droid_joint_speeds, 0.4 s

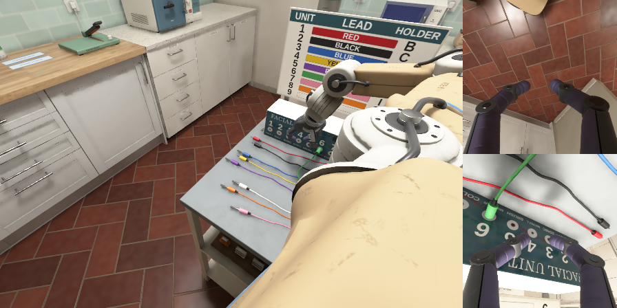R joints 88 112 -104 107 -57 -25 48, 203 -696 94, 23 -39 -89, 86 52 0, 25, tips 0 -21 146, 0 20 146. L joints 126 42 -121 130 -71 11 114, 325 294 188, 8 5 -100, -51 86 0, 25, tips 0 21 146, 0 -20 147. Torso joints 537. Base. Head -55 44. Camera 64 -69 590, 41 -59 -70, -82 -57 0

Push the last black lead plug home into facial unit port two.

[0.05, -0.13, -0.07, -0.17, 0.25, 0.28, -0.72, 0.80, 0.000, 0.000, 0.000, 0.000, 0.000, 0.000, 0.00, 0.00, 0.00, 0.00, 0.00, 0.00, 0.00, 0.80, 0.000, 0.000, 0.000, 0.000, 0.000, 0.000, 0.001, 0.000, 0.000, 0.000, 0.00, 0.00]
